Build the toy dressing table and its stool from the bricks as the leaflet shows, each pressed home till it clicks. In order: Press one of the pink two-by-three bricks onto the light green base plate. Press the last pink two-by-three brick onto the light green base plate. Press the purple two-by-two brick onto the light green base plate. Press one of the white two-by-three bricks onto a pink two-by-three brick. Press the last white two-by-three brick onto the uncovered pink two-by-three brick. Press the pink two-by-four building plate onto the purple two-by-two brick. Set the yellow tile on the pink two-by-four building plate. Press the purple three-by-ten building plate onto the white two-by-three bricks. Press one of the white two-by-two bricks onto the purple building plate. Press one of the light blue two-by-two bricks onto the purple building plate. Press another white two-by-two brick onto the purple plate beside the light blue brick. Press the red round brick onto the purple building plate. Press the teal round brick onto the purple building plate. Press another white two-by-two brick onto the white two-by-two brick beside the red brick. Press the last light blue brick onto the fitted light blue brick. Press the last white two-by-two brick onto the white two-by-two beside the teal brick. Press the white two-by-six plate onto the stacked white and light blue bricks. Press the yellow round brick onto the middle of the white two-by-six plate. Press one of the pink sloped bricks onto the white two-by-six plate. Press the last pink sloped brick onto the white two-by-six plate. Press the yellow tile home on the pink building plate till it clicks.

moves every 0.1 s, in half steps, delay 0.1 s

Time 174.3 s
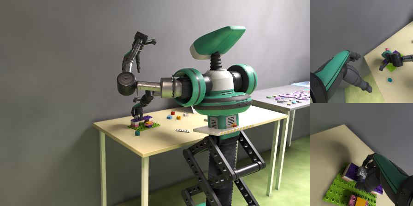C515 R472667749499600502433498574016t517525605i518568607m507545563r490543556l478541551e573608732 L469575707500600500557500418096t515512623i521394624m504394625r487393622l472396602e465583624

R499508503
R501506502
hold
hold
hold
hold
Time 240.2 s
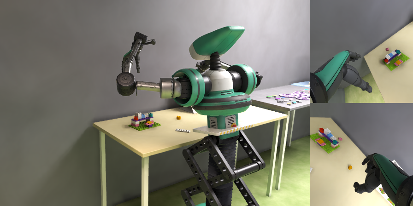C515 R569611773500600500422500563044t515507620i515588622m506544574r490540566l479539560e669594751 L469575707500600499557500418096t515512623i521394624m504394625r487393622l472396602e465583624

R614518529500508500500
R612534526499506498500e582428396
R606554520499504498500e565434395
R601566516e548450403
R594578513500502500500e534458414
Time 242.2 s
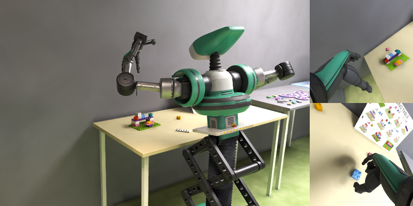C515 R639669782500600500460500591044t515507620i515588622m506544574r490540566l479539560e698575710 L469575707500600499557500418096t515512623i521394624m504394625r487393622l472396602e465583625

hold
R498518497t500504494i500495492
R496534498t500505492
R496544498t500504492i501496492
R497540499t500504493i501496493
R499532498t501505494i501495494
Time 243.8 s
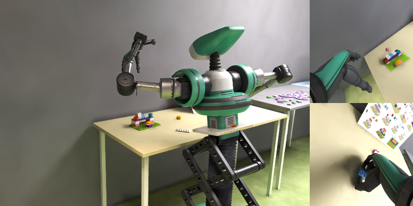C515 R638679782500600500460500591018t517523607i517567608m506544574r490540566l479539560e698580714 L469575707500600499557500418096t515512623i521394624m504394625r487393622l472396602e465583625

Rt501508497i502493496m500500497r500500497l500500497
Rt501512495i502489494
Rt501511496m500500497r500500497l501500497
Rt501513495i502486494m500500497r500500497
R499492498m500500497r500500497l501500498
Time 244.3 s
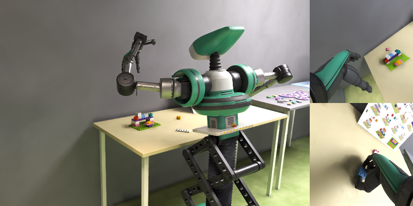C515 R638679782500600500460500591016t517525607i517567608m506544571r490540562l479539556e698580714 L469575707500600499557500418096t515512623i521394624m504394625r487393622l472396602e465583625

R495480499m500500497r500500497l500500498
R474470495500498500500
R448468492500496500500t500512495m500500497r500501497l500500498
R417470487500494500500
R395476485500494500500
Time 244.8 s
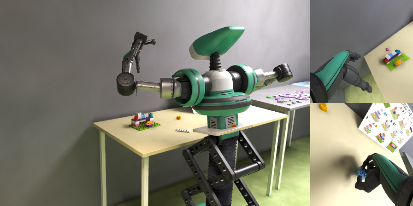C515 R632672781500600500458500591016t518525607i517567608m506544566r491540558l479540553e698578714 L469575707500600499557500418096t515512623i521394624m504394625r487393622l472396602e465583625

R384482482500494500500m500501497r499501499l500501499
R382486483500494500500
R382486483500494500500
R379486482500492500500r500501499l500501499
R380486484501492502500
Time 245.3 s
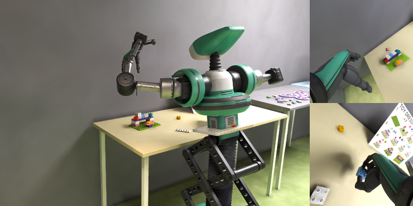C515 R603667776500600500453500588016t518525607i517567608m507545563r490541557l479541552e691586729 L469575707500600499557500418096t515512623i521394624m504394625r487393622l472396602e465583625

R382486483501494502500
R384486482500494500500e419532575
R382486483500494500500e411524573
R382486483500494500500e401518568
R382486483500494500500
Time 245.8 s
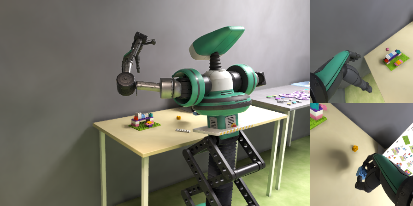C515 R573663772500600500448500585016t518525607i517567608m507545563r490542556l478541551e672595748 L469575707500600499557500418096t515512623i521394624m504394625r487393622l472396602e465583625

R382484483500492500500
R382486483501492502500
R384486482501494502500
R384486482501494502500e387502522
R382484483500494500500e386496516
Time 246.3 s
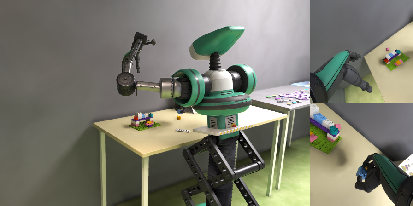C515 R543659767500600500443500582016t518525607i517567608m507545563r490542556l478541551e644601760 L469575707500600499557500418096t515512623i521394624m504394625r487393622l472396602e465583625

R382484483500494500500e387496506
R384486482500494500500e389498498
R384486482501492502500e392494488
R384486482501492502500e391492480
R382484483501494502500e391488471
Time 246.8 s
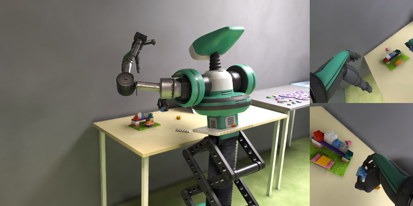C515 R513655763501600500438501579016t518525607i517567608m507545563r490542556l478541551e615601760 L469575707500600499557500418096t515512623i521394624m504394625r487393622l472396602e465583625

R382486483501494502500e393488462
R385490484501494502500e396490453
R397498485501494502500e408492449
R416506488501494502500e423494451
R447520495
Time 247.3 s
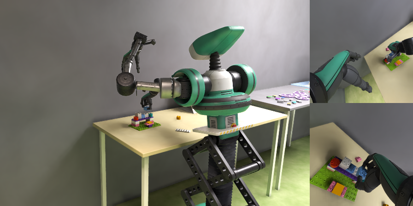C515 R485652758502600500434501575016t518525607i517567608m507545563r490542556l478541551e589599749 L468575707500600499557500418096t515512623i521394624m504394625r487393622l472396602e465583625

R477528500
R495526503
R499516503
hold
hold
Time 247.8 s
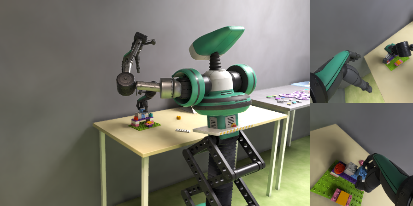C515 R480657758501600500433500575016t518525607i517567608m507545563r490542556l478541551e582601744 L469575707500600499557500418096t515512623i521394624m504394625r487393622l472396602e465583625

hold
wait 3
R497512499
R493522497501498497500
R492524495
R495516496
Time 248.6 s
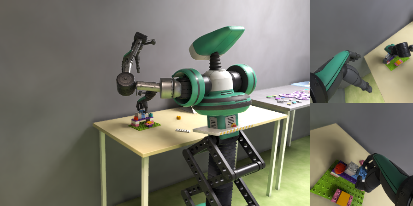C515 R480659758501600500433500574016t518525607i517567608m507545563r490542556l478541551e581602743 L469575707500600499557500418096t515512623i521394624m504394625r487393622l472396602e465583625

R497510499t499512495r500501499
R498506501
hold
R500506500
R502506496
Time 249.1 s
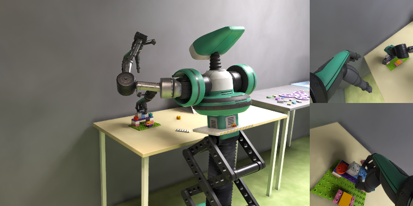C515 R479660757502600501433501574016t517525607i517567608m507545563r490543556l478541551e580603742 L469575707500600499557500418096t515512623i521394624m504394625r487393622l472396602e465583625

hold
R502508499
R500510500
R500518500
R500526500
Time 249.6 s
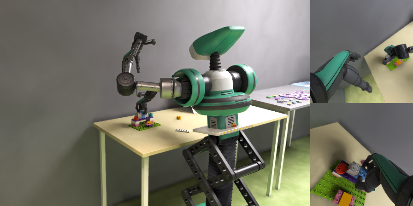C515 R479660757501600501433500574016t517525607i517567608m507545563r490543556l478541551e580603742 L469575707500600499557500418096t515512623i521394624m504394625r487393622l472396602e465583625

R501532502
R501534502
R501534502t501512496
R501530502
R501520502
